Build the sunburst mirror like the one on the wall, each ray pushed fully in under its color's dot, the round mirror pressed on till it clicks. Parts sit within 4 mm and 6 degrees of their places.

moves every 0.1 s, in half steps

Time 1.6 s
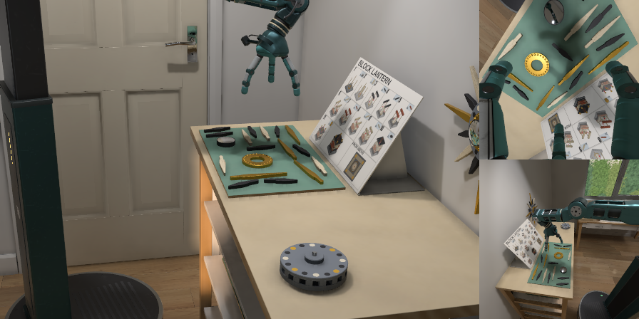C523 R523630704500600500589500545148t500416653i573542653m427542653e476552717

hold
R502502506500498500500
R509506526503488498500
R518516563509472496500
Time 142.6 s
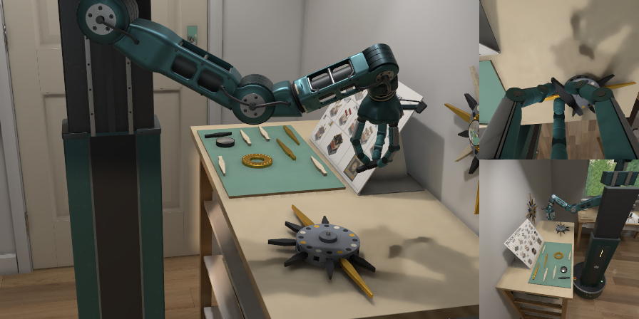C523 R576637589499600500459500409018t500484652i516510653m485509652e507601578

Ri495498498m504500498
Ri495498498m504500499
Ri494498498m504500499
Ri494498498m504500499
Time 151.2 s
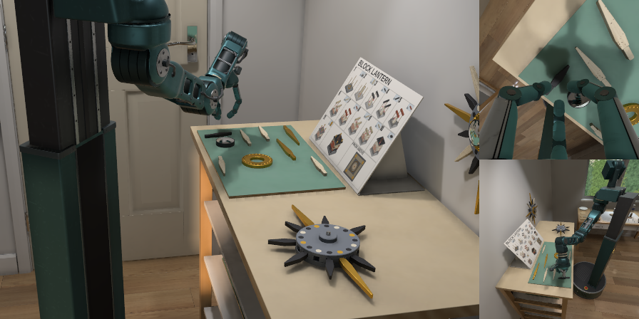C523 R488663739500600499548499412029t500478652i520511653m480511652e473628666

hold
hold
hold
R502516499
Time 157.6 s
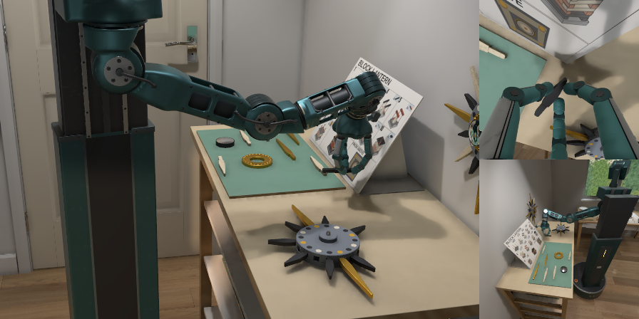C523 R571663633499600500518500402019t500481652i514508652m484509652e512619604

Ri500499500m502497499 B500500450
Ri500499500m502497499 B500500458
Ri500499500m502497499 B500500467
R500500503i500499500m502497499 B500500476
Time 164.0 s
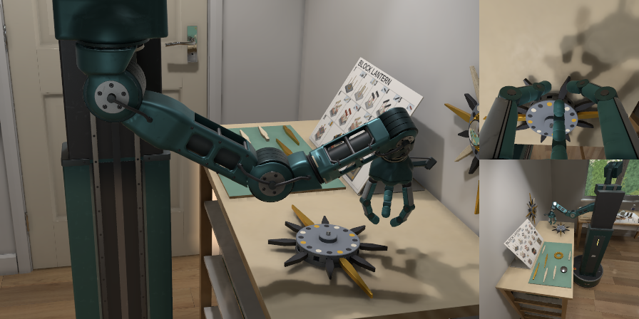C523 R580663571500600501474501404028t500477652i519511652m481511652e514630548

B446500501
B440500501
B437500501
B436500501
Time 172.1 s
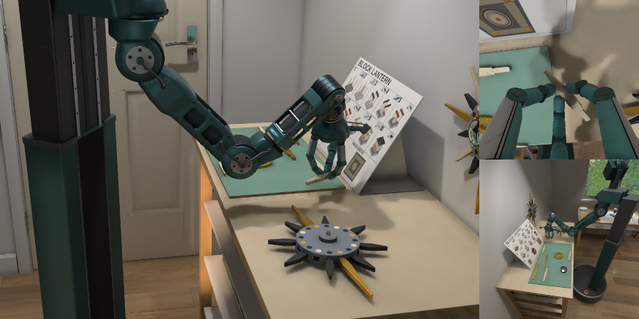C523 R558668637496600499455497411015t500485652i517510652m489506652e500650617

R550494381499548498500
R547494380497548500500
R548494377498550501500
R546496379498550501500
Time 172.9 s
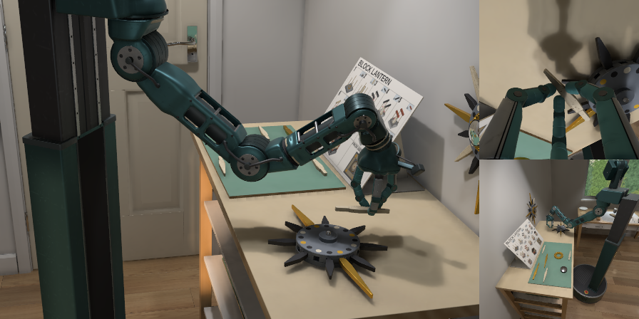C523 R577666584495600501407496464015t500485652i517510652m489506652e508640593

R535492377498546497500
R533490378498546497500
R531490385497542495500
R526492395495536493500
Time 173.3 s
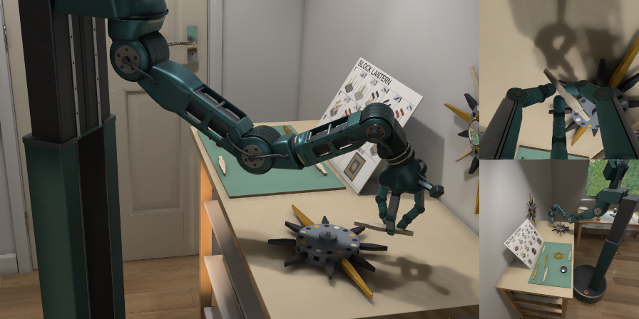C523 R584664558497600502400497496015t500485652i517510652m489506652e511631582

R519494423495528493500
R512494452497518495500
R505496479
hold
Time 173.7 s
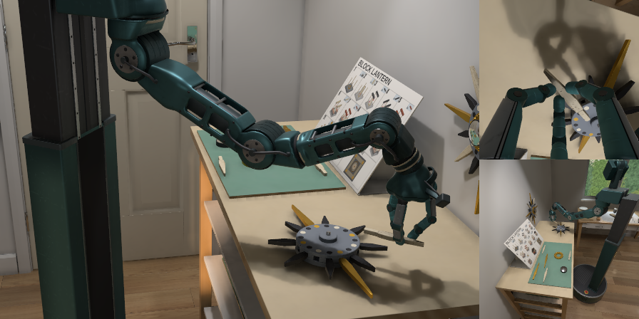C523 R586663548500600500400500508015t500485652i517510652m489506652e512626577

R501500502499500498500
hold
R501502502
R501516502498500501500
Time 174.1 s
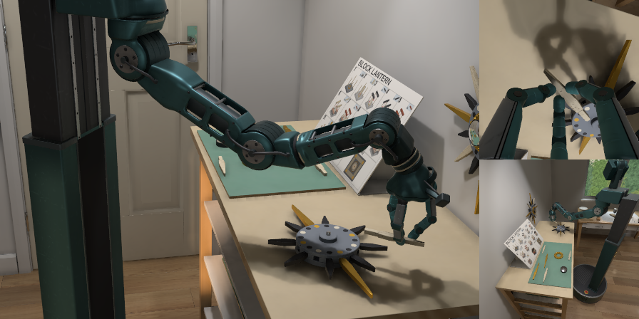C523 R586664548500600500400500508015t500485652i517510652m489506652e512626577

R501532502497500502500
R500552503
R498562501498498501500
R498550501
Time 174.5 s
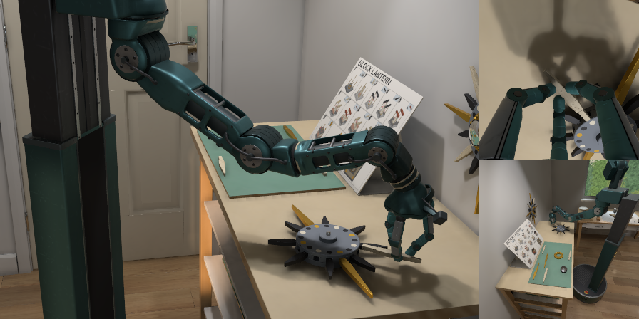C523 R586675549499600498400499507015t500485652i517510652m489506652e511629578

R498528501
R495512503
R491504504
R489500505
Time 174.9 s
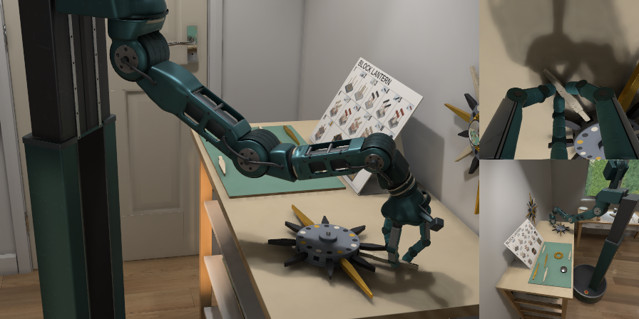C523 R585677549499600498400499507015t500485652i517510652m489506652e509632579

R486500508
R478500511
R470500514
R472500513
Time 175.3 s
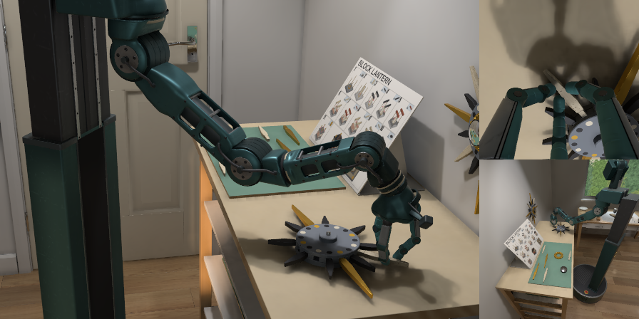C523 R580677552499600498400500507015t500485652i517510652m489506652e506637581

R478500511
R487500507
hold
R498500501
hold
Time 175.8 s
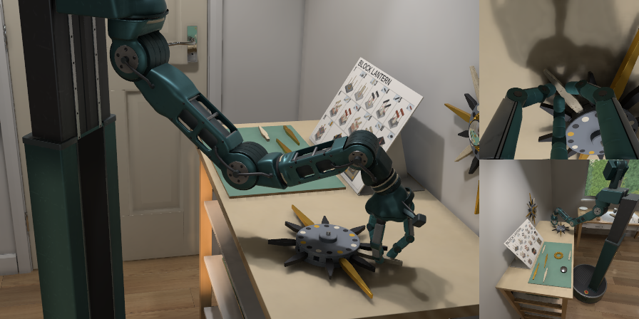C523 R578677553499600498400499507015t500485652i517510652m489506652e504640582

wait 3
Rt500500499
R500496500t500498500i498499499m498501500
R500482500t500495501i500500501m494503501
R501470504t500495501m494504501
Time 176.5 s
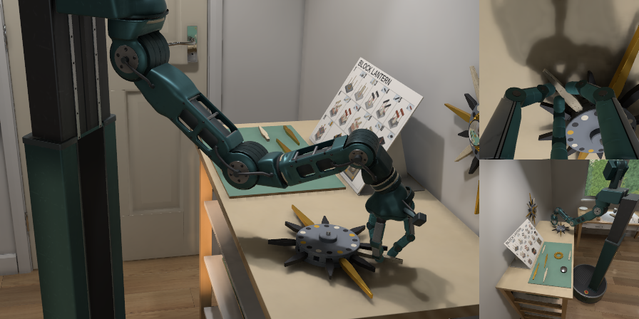C523 R577676553499600498400499507018t500483652i517510652m487507652e504640581

R503458518500488500500t500493501i503502500m492505501
R504452539501474502500i503501500m495503500
R507456576503460505500t500497500
R510462606505448507500
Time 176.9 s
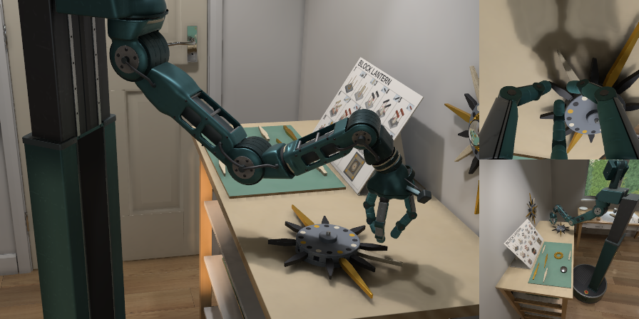C523 R578667562498600499401498490029t500477653i520511653m481511652e507637583

R510466623503440505500
R509468629504440502500
R505472631504440502500
R503474631502442503500
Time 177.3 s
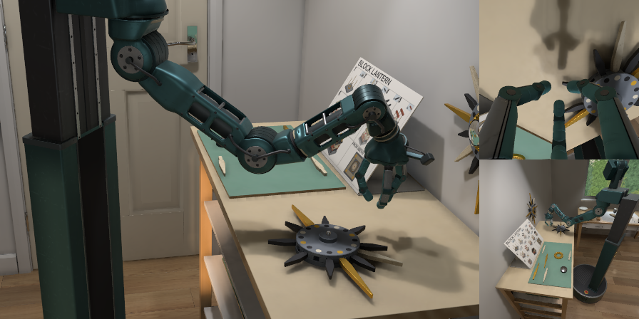C523 R580660589496600499415496447029t500477653i520511653m480511652e512635593

R501476629502444503500
R500478628504444502500
R497476630503444500500
R494476630503446500500
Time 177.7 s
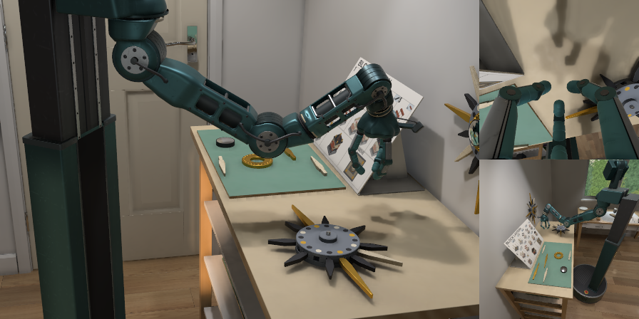C523 R580655618495600498445496417029t500477653i520511653m480511652e517630606

R494476630503450500500
R493478628503452498500
R490478630503454498500
R489478629503458498500
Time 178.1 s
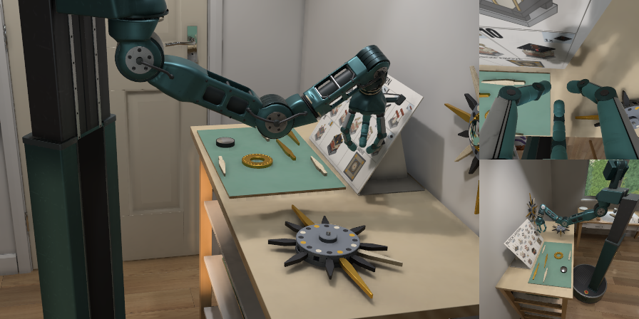C523 R579650646497600498479497402029t500477653i520511653m480511652e520623621

R488480621503462498500
R489484609503468498500
R492488582503476498500
R494490553503486498500
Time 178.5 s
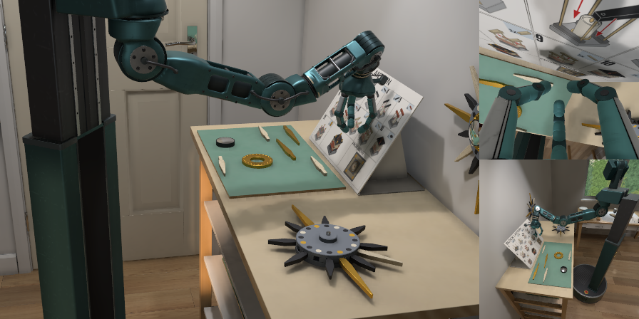C523 R577646669499600499503499400029t500477653i520511653m480511652e521614634

R496494522503494498500
R499498506
hold
hold
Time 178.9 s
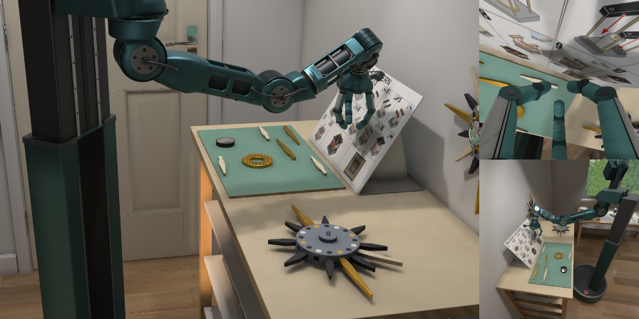C523 R577645672500600500506500400029t500477653i520511653m480511652e520614635

B500500501
B500500507
B500500519
R498500501 B500500534
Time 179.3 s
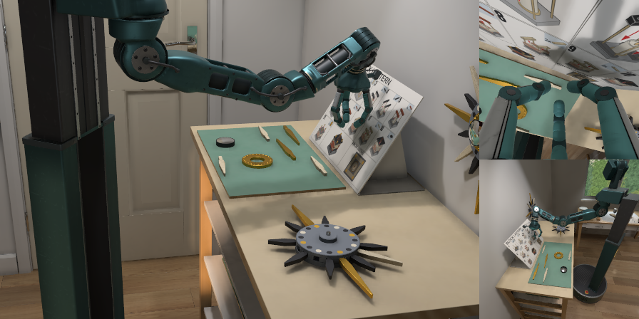C523 R575645677500600500509500400029t500477653i520511653m480511652e520614637

B500500547
R498500504 B500500557
B500500565
R498500501 B500500571
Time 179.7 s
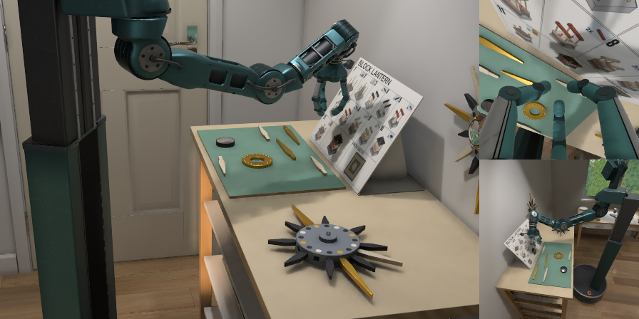C523 R561646704499600500527500404029t500477653i520511653m480511652e515614653

B500500574
B500500575
B500500574
B500500569
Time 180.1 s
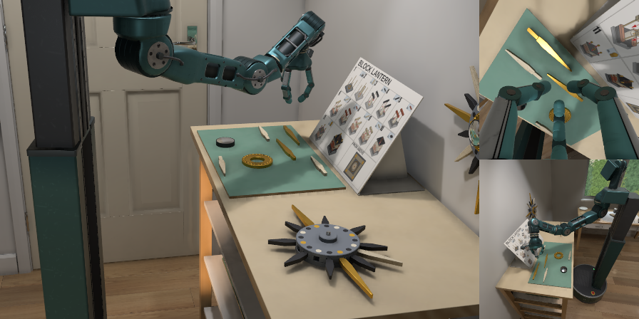C523 R538646732500600500548500412029t500477653i520511653m480511652e505614672

B500500562
B500500553
B500500542
B500500529
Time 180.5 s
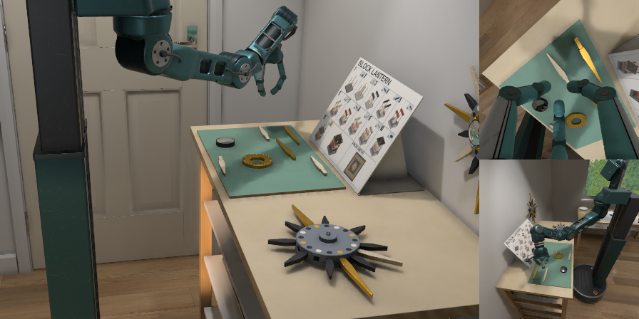C523 R520646747500600500560500420029t500477653i520511653m480511652e495614684

R503500498 B500500516
R505500497
hold
hold
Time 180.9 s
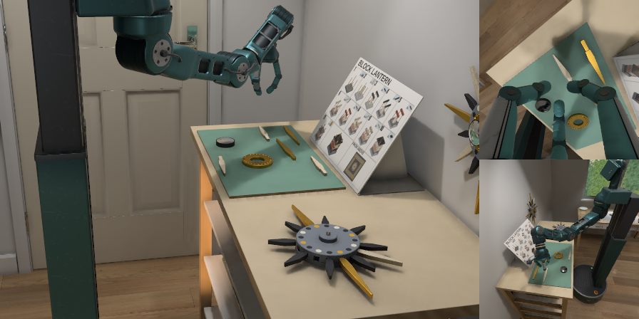C523 R518646749500600500562500421029t500477653i520511653m480511652e493614686

hold
hold
R500516500
R500534497
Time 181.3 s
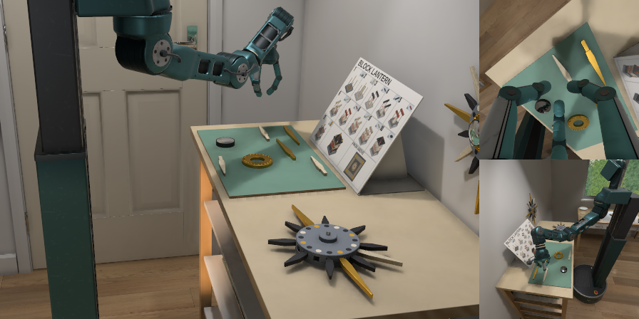C523 R518648749500600500561500421029t500477653i520511653m480511652e493615686

R499558496
R500572497
R500566497
R500544497
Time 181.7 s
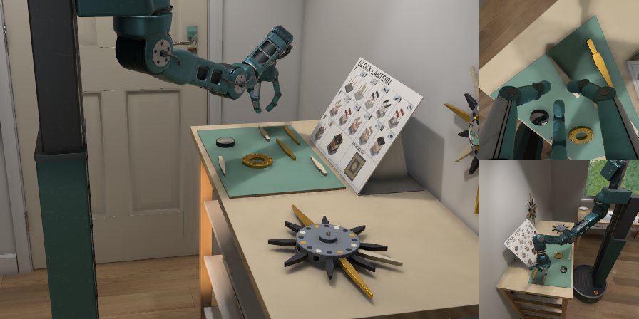C523 R518661748499600500562500421029t500477653i520511653m480511652e492621684

R499522498
hold
hold
hold
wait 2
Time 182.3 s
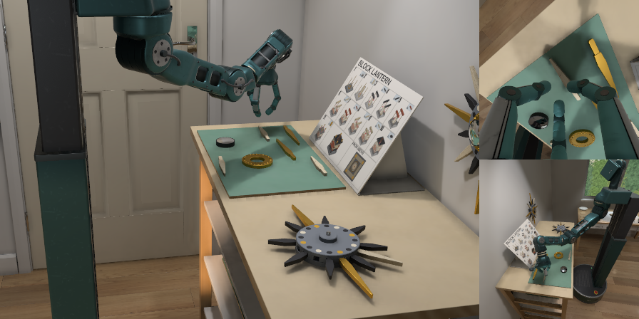C523 R518663748499600500562500421029t500477653i520511653m480511652e491623683

R500516500
R502536499
R502558499499500498500
R503570500
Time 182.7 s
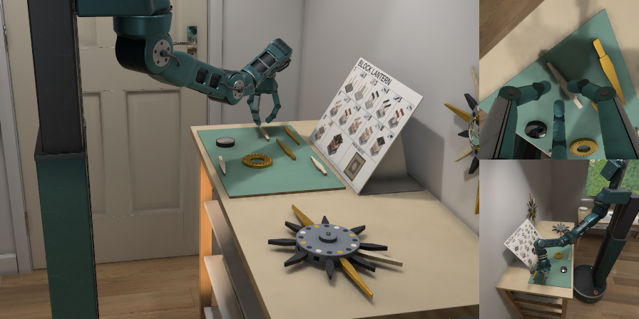C523 R519672748500600499561499421029t500477653i520511653m480511652e490625682

R500558500
R500534500502500499500
R500514500
hold
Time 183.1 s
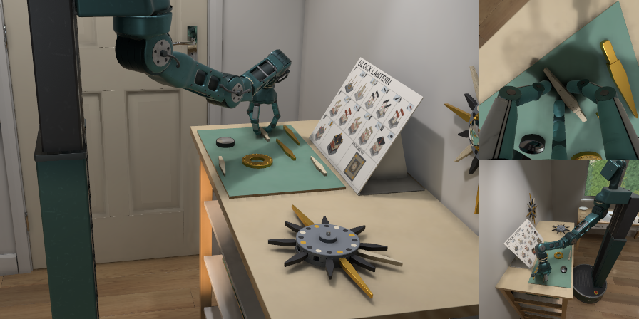C523 R519678748501600500561500421029t500477652i520511653m480511652e490627682

hold
R500504500t500503500i497499500m502499500
Rt500505500i496497500m504498500
hold
Rt500505500i496497500m504498500
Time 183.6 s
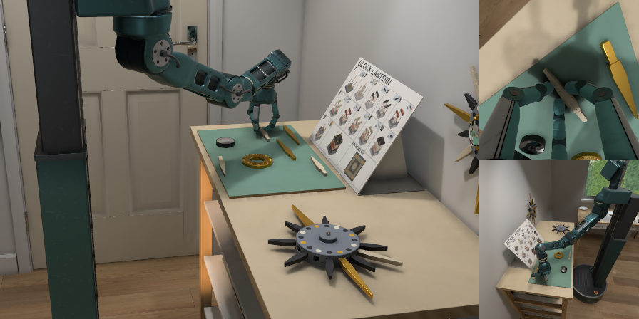C523 R519678748501600500561500421021t500481652i516510653m483510652e490627681

Rt500505500i496497500m504498500
Rt500505500i499500500m504498500
Rt500499500m504497500
Rm505497500
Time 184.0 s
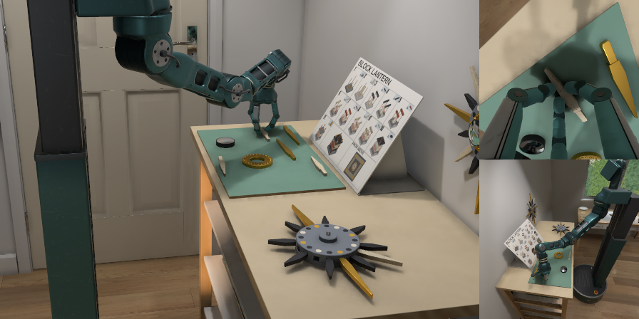C523 R519678748501600500561500421018t500484653i516510653m486508653e490627681

Rm505497500
Rm503498500
Rt500504499i495497498m504498498
hold
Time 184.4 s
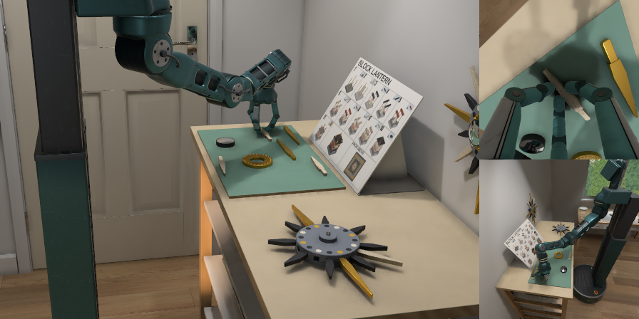C523 R519678748501600500561500421016t500484652i517510653m489507653e490627682

hold
hold
hold
hold
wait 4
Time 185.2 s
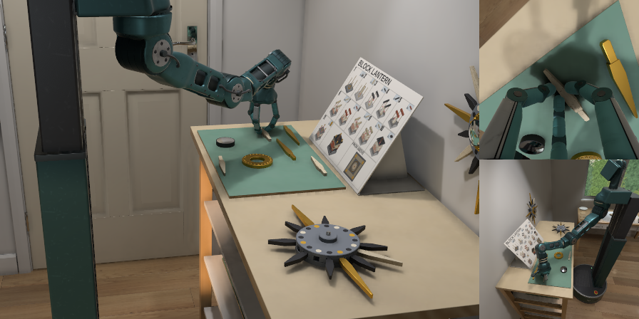C523 R519678748501600500561500421015t500485652i516510653m489506652e490627681

R500486500
R504468495498498501500
R522458469493492507500
R545460436486488515500
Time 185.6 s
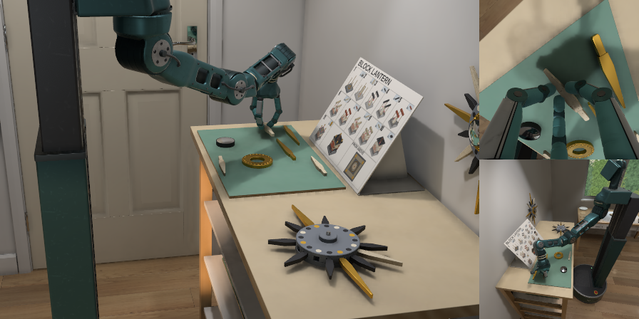C523 R522672743497600496564499424015t500485652i517510653m489506652e492625681

R566466406488494521500
R577474388493504527500
R580480379501516529500
R578484378507526527500
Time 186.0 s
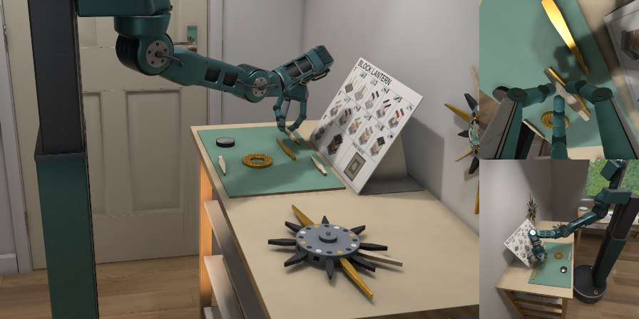C523 R537667719478597495559509420015t500485652i517510653m489506652e506619671

R574490376515532521500
R572492374522534516500
R571496373527530503500
R570500371530526486500
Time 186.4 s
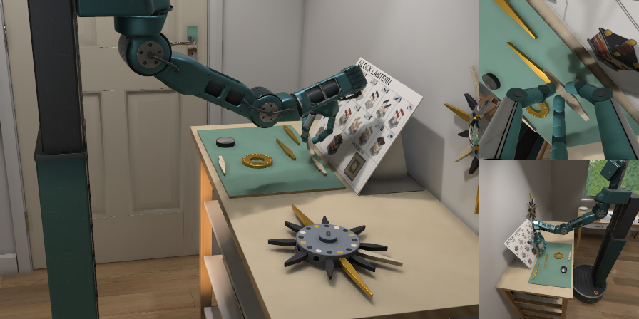C523 R553665692473594518538528412015t500485652i517510653m489506652e514628648

R565504375529518465500
R562506374525512443500
R556512379513500422500
R551516382500490407500
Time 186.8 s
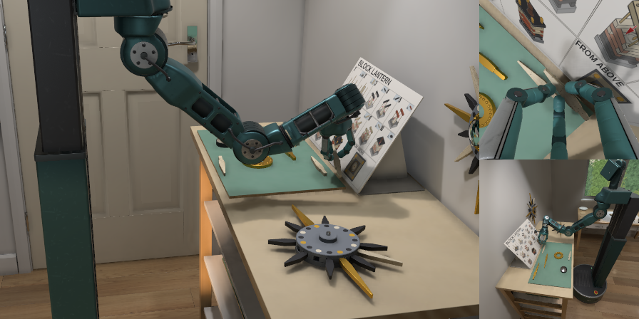C523 R567667665520592534547521414015t500485652i517510653m489506652e507645628

R546516396483478401500
R540516408467470403500
R533514420454462412500
R527510431444456425500
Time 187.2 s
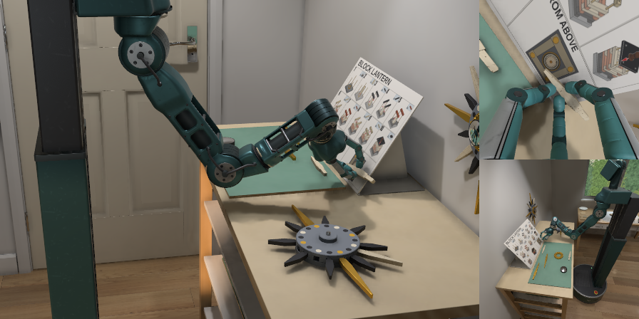C523 R576670645569568525562462431015t500485652i517510653m489506652e492657621

R523508439437450437500
R524506444432446446500
R523504449425442458500
R522502455422438470500
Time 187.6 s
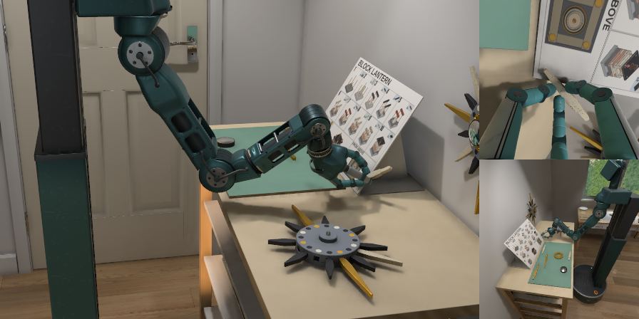C523 R581670633581552526556418489015t500485652i517510653m489506652e488660619

R523500459422434480500
R524498461419432487500
R521496460418430495500
R517494458417428501500
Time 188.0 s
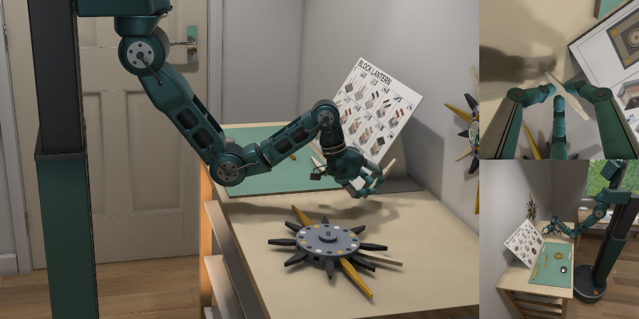C523 R586670624570564531536430562014t500486652i517510653m489506652e494656619

R513490453418428509500
R510488449418428517500
R502486434418430527500
R491486418420436535500
